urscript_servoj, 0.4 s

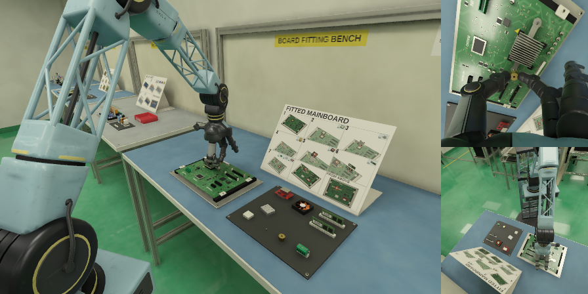R joints 1 31 -7 103 6 43 -1, 728 -76 72, 5 0 -100, 98 -18 5, 12, tips 0 -19 176, 30 103 173, 0 16 178, -30 107 171. Torso joints 447. Base. Camera -105 -378 527, 86 30 -41, 31 -95 -5
servoj([0.0213, 0.5468, -0.1255, 1.7909, 0.1080, 0.7574, -0.0242])
rq_move(235)
set_thumb([0.000, -0.019, 0.176])
set_index([0.030, 0.103, 0.173])
set_middle([0.000, 0.016, 0.178])
set_ring([-0.030, 0.107, 0.171])
set_torso([0.447])
set_base([0.000, 0.000, 0.0000])

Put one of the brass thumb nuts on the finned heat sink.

servoj([0.0226, 0.5529, -0.1239, 1.7983, 0.1100, 0.7355, -0.0262])
rq_move(255)
set_thumb([0.000, -0.011, 0.172])
set_middle([0.000, 0.002, 0.172])
set_ring([-0.030, 0.109, 0.170])
set_base([0.000, 0.000, -0.0005])
